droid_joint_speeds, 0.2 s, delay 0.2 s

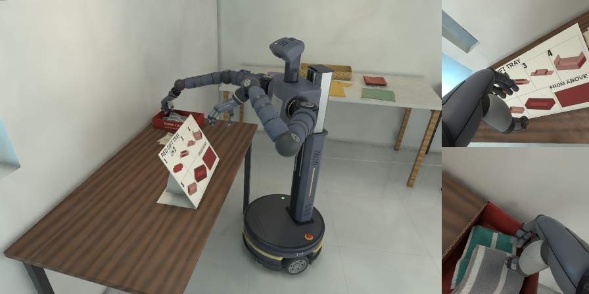R joints 84 60 -90 60 68 -56 41, 651 -562 864, -3 2 -100, 83 -55 -4, 26, tips 15 26 125, 21 67 126, 4 67 125, -13 67 122, -28 69 109. L joints 91 54 -55 129 73 -95 57, 460 171 1096, 13 -3 -99, -97 22 -14, 52, tips 15 -13 124, 21 -80 125, 4 -80 125, -13 -80 122, -28 -82 110. Torso joints 616. Base. Camera 753 1400 1703, -20 -84 -50, -97 24 -1

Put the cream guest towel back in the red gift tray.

[0.08, 0.11, 0.04, 0.21, -0.11, -0.07, 0.10, 0.61, 0.000, -0.015, 0.000, 0.000, 0.014, 0.000, 0.000, 0.014, 0.000, 0.000, 0.014, 0.000, 0.002, 0.014, 0.000, 0.00, 0.00, 0.00, 0.00, 0.00, 0.00, 0.00, 0.46, 0.000, 0.000, 0.000, 0.000, 0.000, 0.000, 0.000, 0.000, 0.000, 0.000, 0.000, 0.000, 0.000, 0.000, 0.000, 0.000, 0.000, 0.000, 0.00]
